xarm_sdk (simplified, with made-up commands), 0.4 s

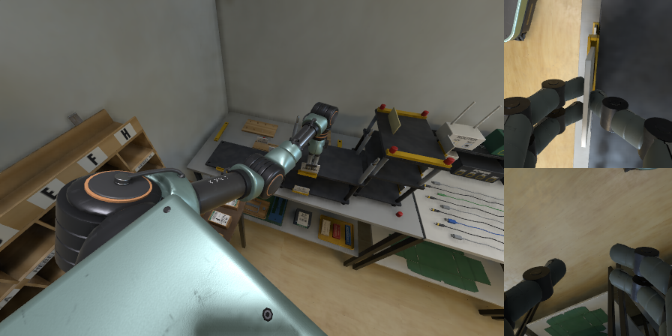R 227 -302 883, 9 -15 -98, 21 97 -12, 36, tips 0 -27 145, 12 26 147, -12 26 147. L 652 173 1042, -4 -10 -99, 92 37 -7, 0, tips 0 8 145, 12 -8 146, -12 -8 146. Base. Head 40 50. Camera 112 49 1613, 49 41 -77, 64 -77 0
right.set_servo_cartesian([227.2, -302.1, 882.7, -172.8, 7.0, 168.6])
right.set_gripper_position(242)
right.move_thumb(0.0, -27.1, 145.4)
right.move_index(11.5, 25.8, 146.5)
right.move_middle(-11.5, 25.8, 146.5)
left.set_servo_cartesian([651.9, 173.2, 1042.0, -175.8, 4.2, 112.4])
left.set_gripper_position(0)
left.move_thumb(0.0, 7.6, 145.0)
left.move_index(11.5, -8.0, 146.2)
left.move_middle(-11.5, -8.1, 146.3)
base.move(0.0, 0.0, 0.0)
head.move(40.0, 50.1)

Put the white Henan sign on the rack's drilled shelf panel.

right.set_servo_cartesian([227.2, -302.2, 882.7, -172.8, 6.9, 168.6])
right.set_gripper_position(245)
right.move_thumb(0.0, -27.4, 145.5)
right.move_index(11.5, 26.3, 146.6)
right.move_middle(-11.5, 26.3, 146.6)
left.set_servo_cartesian([653.1, 174.7, 1035.4, -175.2, 5.9, 112.3])
left.set_gripper_position(1)
left.move_thumb(0.0, -6.5, 138.0)
left.move_index(11.5, 4.9, 140.2)
left.move_middle(-11.5, 4.9, 140.3)
base.move(0.2, 0.1, 0.0)
